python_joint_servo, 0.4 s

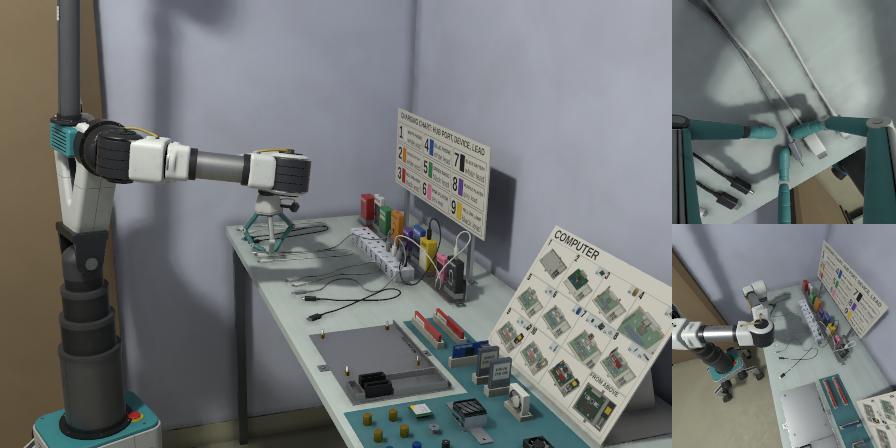R joints 88 36 -99 116 79 -81 -103, 527 -74 -20, 0 0 -100, -100 -6 0, 23, tips 0 -18 168, 15 9 167, -16 9 167. Torso joints 292. Base. Camera -619 -1906 796, 57 76 -31, 80 -60 1
arm.servo_j([1.529, 0.627, -1.721, 2.021, 1.375, -1.416, -1.789])
arm.gripper.move(0.023)
arm.move_thumb(0.000, -0.018, 0.168)
arm.move_index(0.015, 0.009, 0.167)
arm.move_middle(-0.016, 0.009, 0.167)
torso.move(0.292)
base.move(0.000, 0.000, 0.000)

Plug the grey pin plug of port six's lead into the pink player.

arm.servo_j([1.527, 0.628, -1.722, 2.021, 1.373, -1.414, -1.790])
arm.gripper.move(0.012)
arm.move_thumb(0.000, -0.011, 0.168)
arm.move_index(0.010, 0.006, 0.168)
arm.move_middle(-0.011, 0.006, 0.167)
